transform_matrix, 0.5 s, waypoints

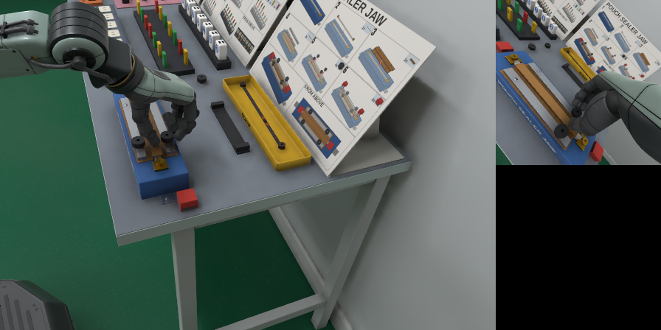R 578 -112 875, 0 0 -100, 99 16 0, 26, tips 19 34 149, 31 79 150, 8 79 150, -13 48 80. Base. Camera 375 -690 1361, 42 60 -68, 86 -51 7
matrix: -0.159 0.987 0.000 0.578 0.987 0.159 -0.003 -0.112 -0.003 0.000 -1.000 0.875; gripper: 0.026; thumb: 0.019 0.034 0.149; index: 0.031 0.079 0.150; middle: 0.008 0.079 0.150; ring: -0.013 0.048 0.080
base: 0.000 0.000 0.000

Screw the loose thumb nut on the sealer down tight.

matrix: -0.760 0.650 -0.002 0.579 0.650 0.760 -0.001 -0.114 0.001 -0.002 -1.000 0.875; gripper: 0.025; thumb: 0.020 0.034 0.149
